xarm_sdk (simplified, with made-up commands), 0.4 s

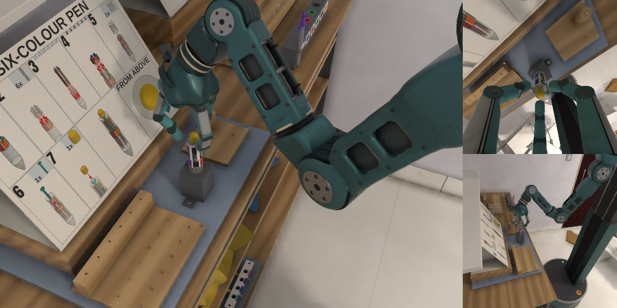R 487 -89 170, 0 0 -100, -90 -44 0, 37, tips 0 -26 153, 23 13 152, -23 13 152. Base. Camera 146 419 760, 32 -61 -73, -89 -46 0
arm.set_servo_cartesian([487.2, -88.7, 169.8, 179.9, 0.1, -64.1])
arm.set_gripper_position(210)
arm.move_thumb(0.0, -26.4, 152.7)
arm.move_index(22.9, 13.2, 152.5)
arm.move_middle(-23.3, 13.5, 152.3)
base.move(0.0, 0.0, 0.0)

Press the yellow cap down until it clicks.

arm.set_servo_cartesian([486.1, -87.8, 161.9, 179.8, 0.1, -62.3])
arm.set_gripper_position(211)
arm.move_thumb(0.0, -26.1, 152.7)
arm.move_index(23.0, 13.5, 152.4)
arm.move_middle(-22.7, 13.7, 152.4)
